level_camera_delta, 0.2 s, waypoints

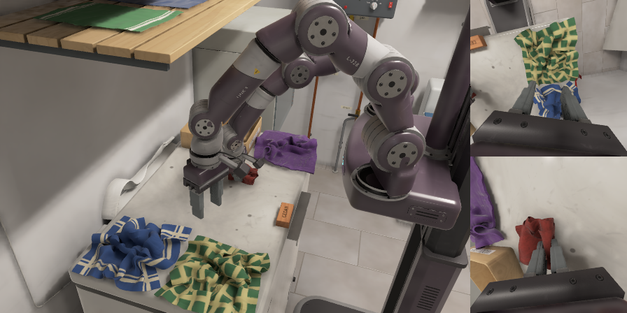R 32 783 1089, 15 91 39, -30 42 -85, 14. L -51 583 690, 0 100 0, -64 0 -77, 50. Base. Camera 812, 1 54 84, 100 -2 0

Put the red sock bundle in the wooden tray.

R500488501498498500494 L499500500 B500500500
